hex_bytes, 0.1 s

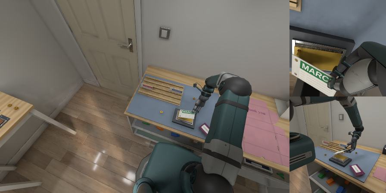R 354 757 354, -65 25 -72, 40 91 -5, 0, tips 16 41 124, 21 53 125, 4 52 125. Base. Head 26 57. Camera 875, 0 84 54, 100 0 0

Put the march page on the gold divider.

81181D8057F17FD7F7FFF800800800800800800800800800800800800800800
